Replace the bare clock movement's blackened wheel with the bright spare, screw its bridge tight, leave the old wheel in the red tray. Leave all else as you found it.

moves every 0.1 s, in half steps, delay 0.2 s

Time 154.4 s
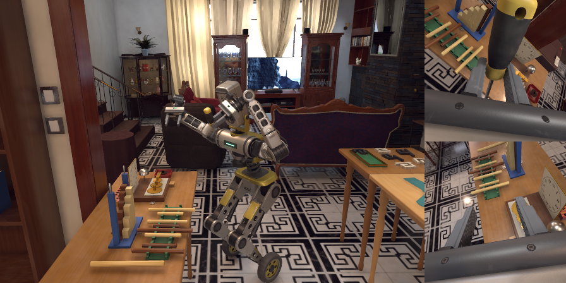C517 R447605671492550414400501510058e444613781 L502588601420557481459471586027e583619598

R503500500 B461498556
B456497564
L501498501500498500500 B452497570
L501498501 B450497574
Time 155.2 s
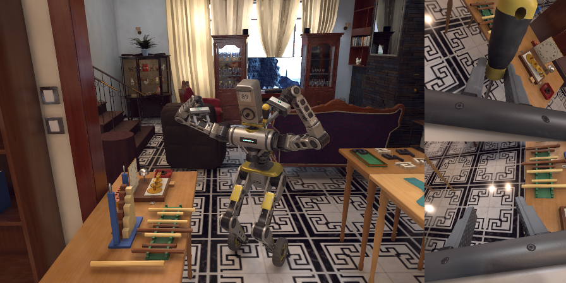C517 R496605665524550417404500472058e453613764 L574588620433556452430470564027e652619651

B460497560
B466498551
L496500498 B472499541
R497502500 B480500530
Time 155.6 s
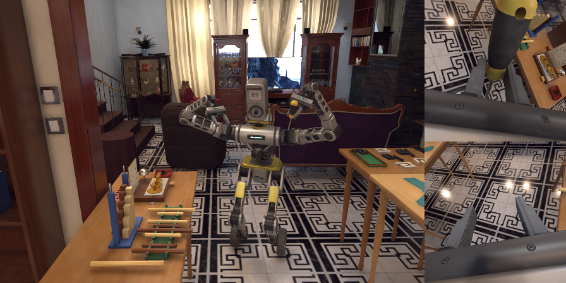C517 R521605669540550424411500454058e459613758 L607588640443556440418470549027e676619684

B488500517
L497500497 B497500506
B504500501
L497502497500502500500 B509500501
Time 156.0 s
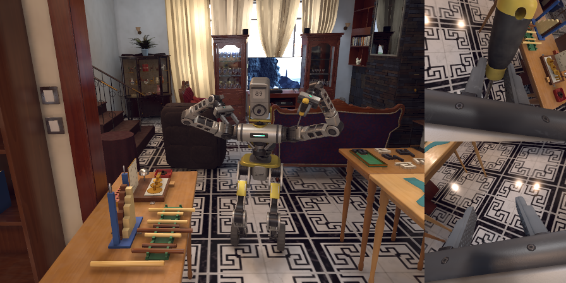C517 R531605672546550427415500447058e461613756 L618588650448556436415470543027e682619695

B514500502
B520500503
R499500499 B525500504
B530500505
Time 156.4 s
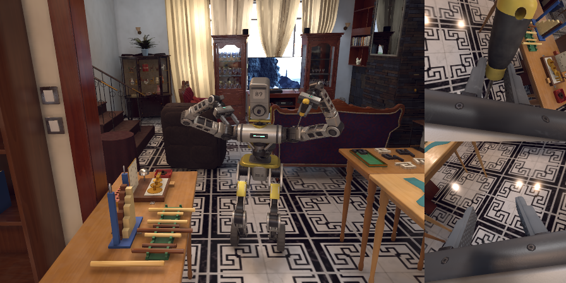C517 R530605667547550427416500446058e459613750 L617588646448556436415470543027e681619690

B535500506
B540500506
B544501507
L500500500 B548501508
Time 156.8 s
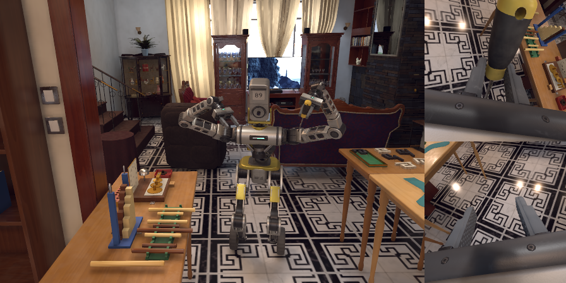C517 R529605653548550428416500445058e457613733 L616588632449556435414471542027e679619676

B553500508
B557500509
B560501510
B562501510
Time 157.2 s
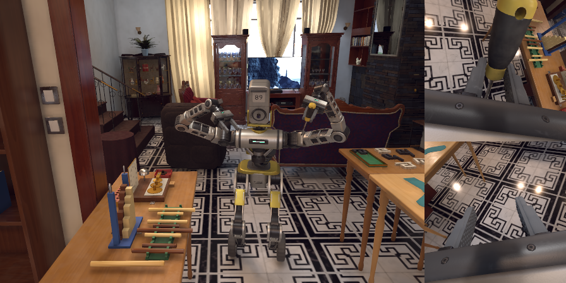C517 R527605630549550429418500443058e453613707 L615588611451556434413470540027e677619656

B565500510
B567500511
B569501511
B571501511
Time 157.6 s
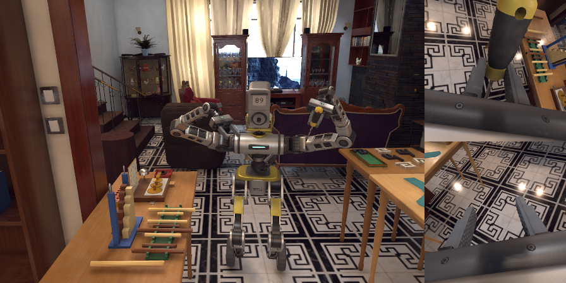C517 R526605600552550431420500440058e449613675 L614588585453556432412471537027e675619631

B572501511
B573501512
B573501512
B572501512
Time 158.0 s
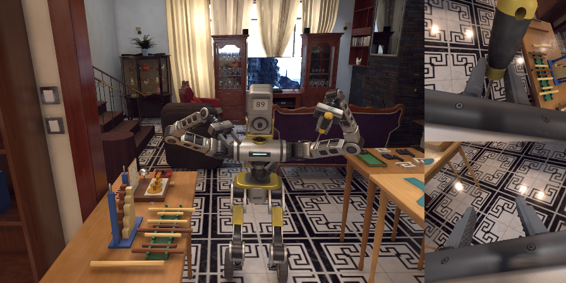C517 R525605567554550433422500438058e446613639 L614588555455556431411471534027e673619603

B572500511
B571500511
B570501511
B568501511
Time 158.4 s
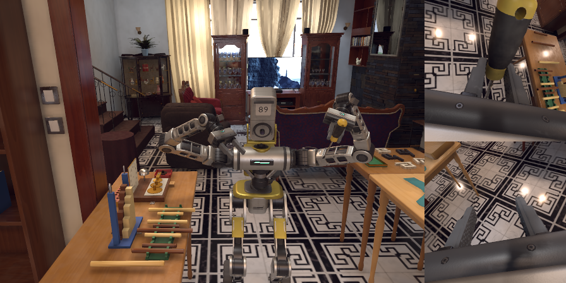C517 R526605534556550435424500435058e445613603 L616588525458556429409470531027e673619575

B566501510
B563501510
B560500510
B557500509
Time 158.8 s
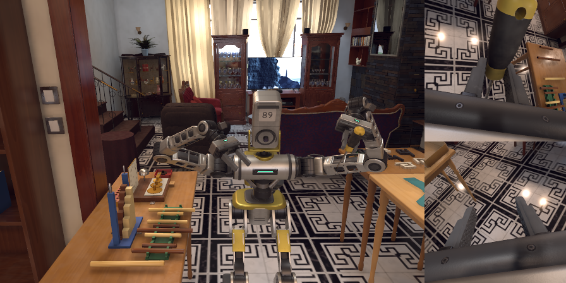C517 R528605503559550436426501432058e445613569 L618588496460556428409471528027e673619549

B553500508
B549501508
B545501508
B541500507
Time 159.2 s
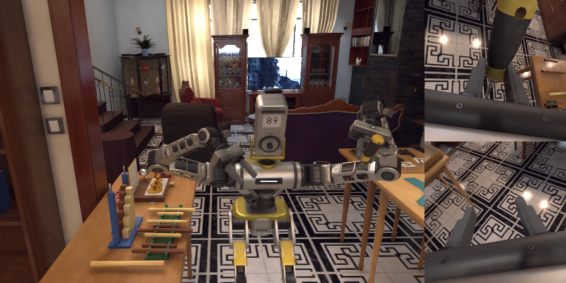C517 R531605477560550438428501430058e445613542 L620588473462557427408470525027e674619528

B537500505
B532500505
B526500504
B521500503
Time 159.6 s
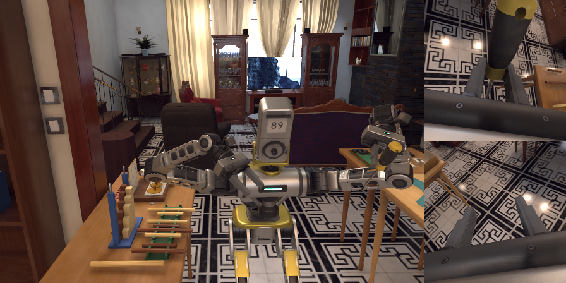C517 R533605459561550439430501429058e446613523 L623588457463556426407471523027e675619514

B516500502
B510500502
B504500501
hold
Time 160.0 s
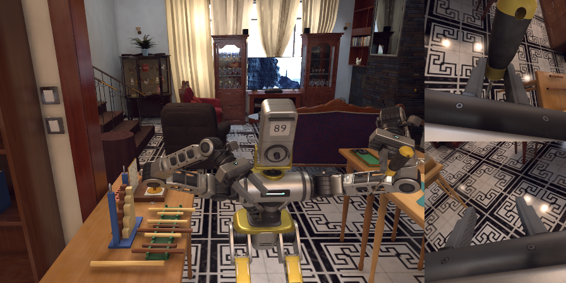C517 R534605450562550440430501428058e446613515 L624588448464557426407470522027e676619507

hold
hold
hold
B500500498
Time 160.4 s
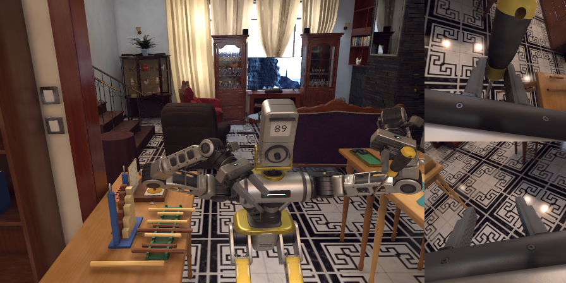C517 R534605450562550440430500428058e446613515 L624588448464556426407470522027e676619507

B501500494
B502500490
B503500484
B504500479
B505500474
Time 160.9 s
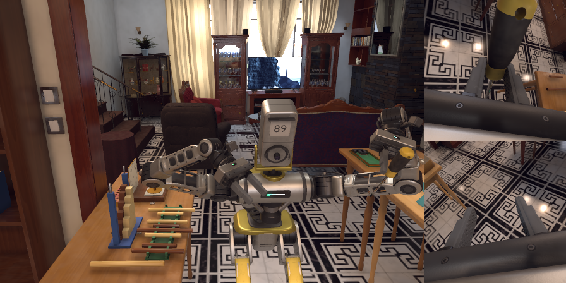C517 R532605450561550438429500430058e445613518 L621588446463556426408470524027e674619503

L499500499 B505500469
B506500464
R499500501 B507500460
B508499456
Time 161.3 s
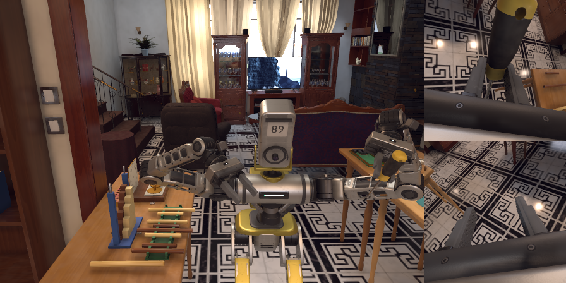C517 R522605451555550433423500436058e442613527 L611588440456556430410470532027e668619491

B508499451
B509500447
L499500501 B510500443
R500500500 B510499440
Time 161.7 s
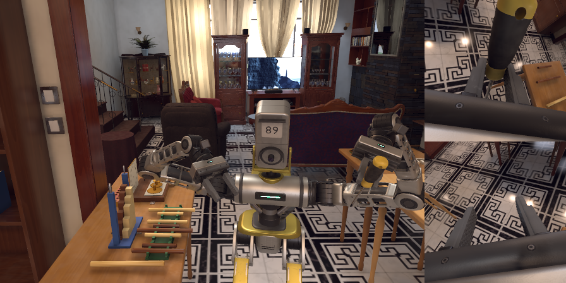C517 R507605454545550426415500448058e438613542 L593588430447556437416470545027e656619472

B511499436
L499498501 B512499433
B512499430
B512499427
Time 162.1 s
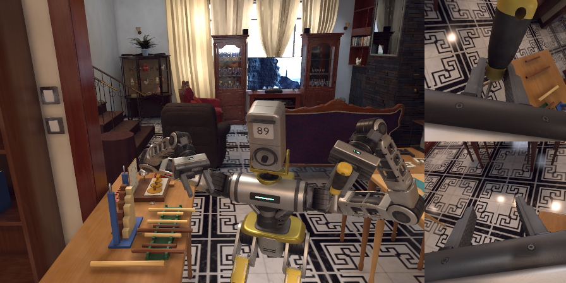C517 R487605462530550419406500465058e436613561 L568588422436556448426471560027e637619450

R499500501 B513499424
B513499422
B513499420
B514499419
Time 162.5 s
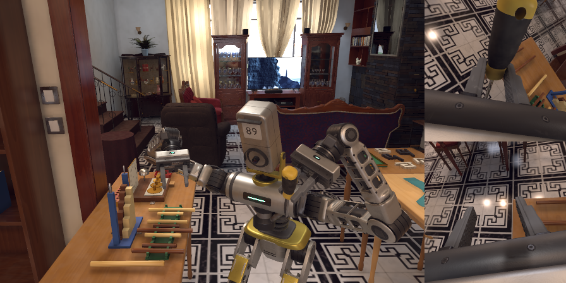C517 R466605476511550414401500487058e439613585 L536588419426556464441470575027e609619430

B514499418
B514499416
B514499415
B515499415
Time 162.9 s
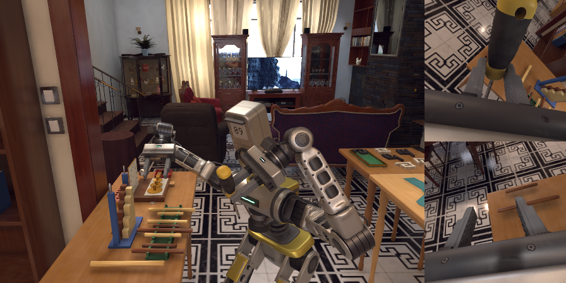C517 R448605497489550414401500513058e449613609 L501588424419557484462470588027e574619417

B515499415
B515499415
B514499416
B514499417
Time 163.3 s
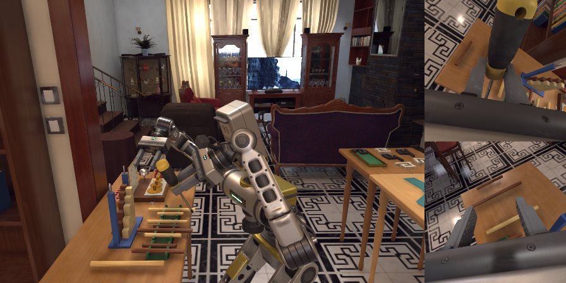C517 R435605522467550420408500538058e465613630 L467588438418557506486470595027e536619412

B514499418
B514499419
B513499421
B513499423
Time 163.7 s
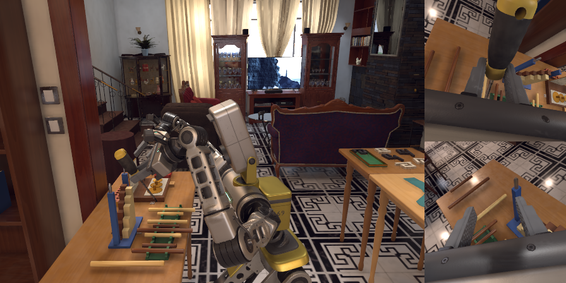C517 R429605550448550431420500560058e486613646 L438588460422557526511470595027e499619417

B513499425
B513499427
B512499430
B511499434
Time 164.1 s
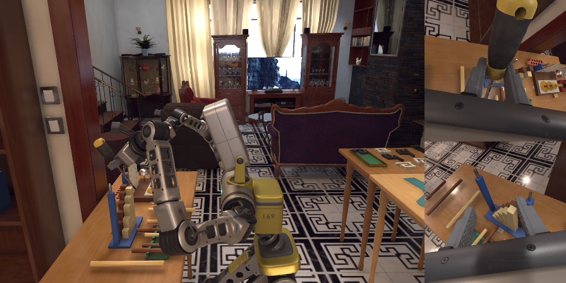C517 R429605576433550445437500577058e507613656 L418588487430557544533470590027e467619430

B510500437
B510500440
B510500444
B509499448
